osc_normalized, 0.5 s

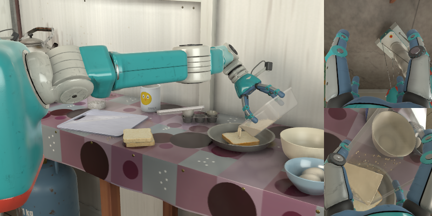R 296 -833 115, -53 -47 -71, -46 86 -24, 110, tips 0 -68 124, 89 0 112, 0 56 125, -92 0 111. L 418 -33 229, 0 0 -100, 0 -100 0, 126, tips 0 73 123, 73 0 123, 0 -73 123, -73 0 123. Camera -739 -350 456, 95 -15 -29, -16 -99 -1

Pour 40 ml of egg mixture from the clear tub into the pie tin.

[0.016, 0.015, 0.008, -0.066, 0.071, -0.002, -0.50, 0.000, 0.000, 0.000, 0.000, 0.000, 0.000, 0.000, 0.000, 0.000, 0.000, 0.000, 0.000, 0.000, 0.000, 0.000, 0.000, 0.000, 0.000, -1.00, 0.000, 0.000, 0.000, 0.000, 0.000, 0.000, 0.000, 0.000, 0.000, 0.000, 0.000, 0.000]
